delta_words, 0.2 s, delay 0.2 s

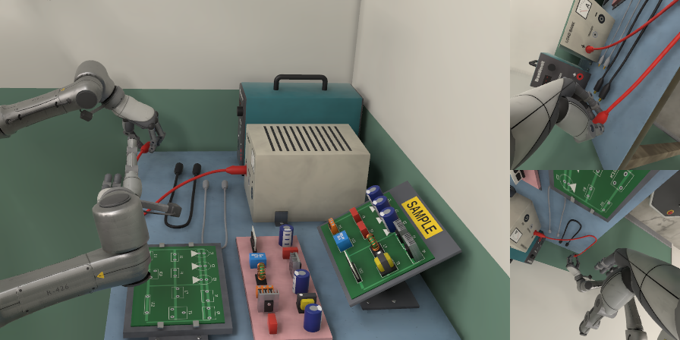R -216 498 1142, -4 -47 88, -31 84 44, 104, tips 9 -10 133, 25 112 135, 7 113 135, -11 113 131. L -260 658 1629, 10 91 40, -99 3 17, 15, tips 16 -34 134, 27 -65 136, 6 -64 134, -11 -44 64. Base. Camera 723, 2 40 91, 100 -4 0

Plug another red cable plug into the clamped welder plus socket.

R right 0 tipaway 0i500500500r500500500 L right 62 up 36 near 5 tipaway 4 cw 25 tipleft 2 close 14t502478493i497514495m500507497r500498496 B500500500
